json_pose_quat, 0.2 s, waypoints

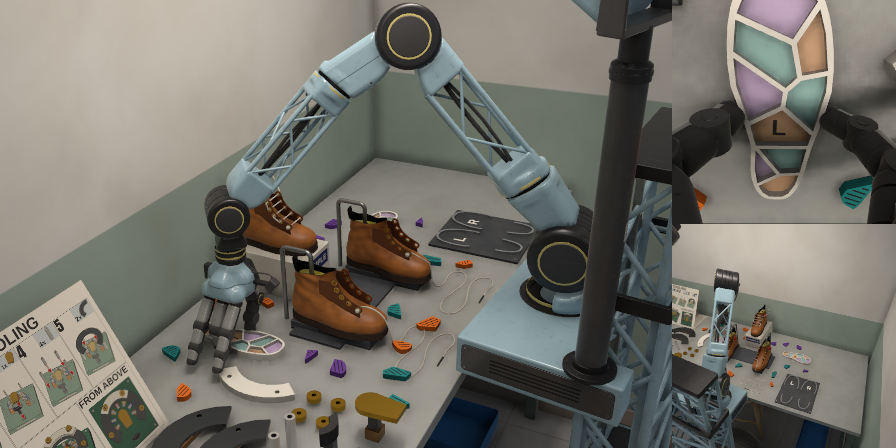R 606 348 24, -1 3 -100, -10 99 3, 61, tips 0 -44 176, 30 111 168, 0 40 178, -30 111 168. Camera -323 1329 945, 51 -74 -45, -83 -55 -3
{"arm": {"position": [0.606, 0.348, 0.024], "rotation": [0.002, 0.051, -0.999, -0.015], "gripper": 0.061, "thumb": [0.000, -0.044, 0.176], "index": [0.030, 0.111, 0.168], "middle": [0.000, 0.040, 0.178], "ring": [-0.030, 0.111, 0.168]}}

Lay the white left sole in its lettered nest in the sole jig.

{"arm": {"position": [0.606, 0.348, 0.026], "gripper": 0.046, "thumb": [0.000, -0.030, 0.173], "index": [0.030, 0.106, 0.171], "middle": [0.000, 0.017, 0.173], "ring": [-0.030, 0.106, 0.171]}}
